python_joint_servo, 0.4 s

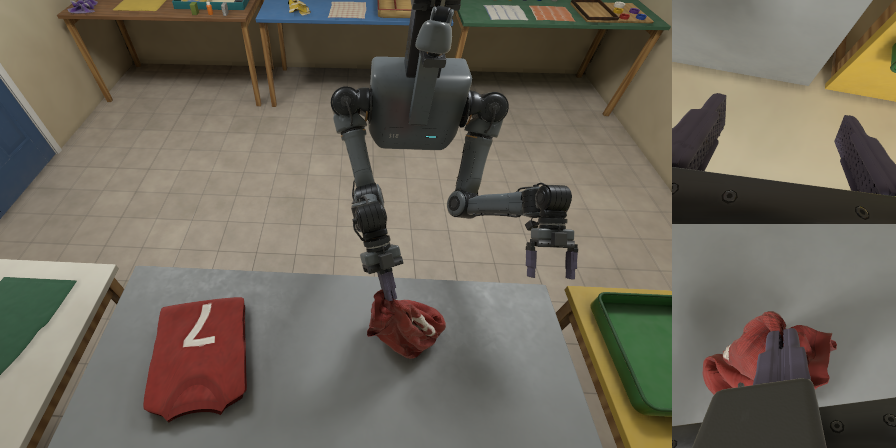R joints 44 -17 5 90 -11 -90 -10, 710 -102 1080, 67 29 -69, 39 -92 0, 2. L joints 34 -11 27 115 -23 -96 -5, 614 340 1068, 76 0 -64, 0 100 0, 94. Torso joints 370. Base. Camera 1201 -210 1937, -64 -4 -76, -6 100 0
right.servo_j([0.765, -0.290, 0.095, 1.574, -0.199, -1.568, -0.181])
right.gripper.move(0.002)
left.servo_j([0.588, -0.193, 0.467, 2.012, -0.410, -1.680, -0.093])
left.gripper.move(0.094)
torso.move(0.370)
base.move(0.000, 0.000, 0.000)

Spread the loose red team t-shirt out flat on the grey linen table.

right.servo_j([0.810, -0.309, 0.061, 1.663, -0.182, -1.655, -0.149])
right.gripper.move(0.003)
